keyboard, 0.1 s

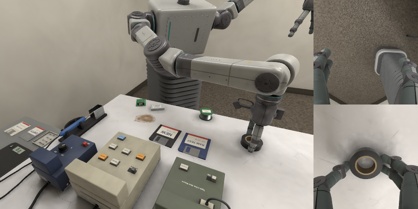R 300 378 385, 0 100 0, 51 0 86, 56, tips 0 -38 146, 12 36 147, -12 35 147. L 668 113 792, 0 100 0, -95 0 -33, 126, tips 0 75 145, 12 -74 147, -12 -74 147. Camera 1138, -2 51 86, 100 4 0

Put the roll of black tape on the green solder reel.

R> x16 thumb 0 5 -1 index 0 -3 0 middle 0 -3 0
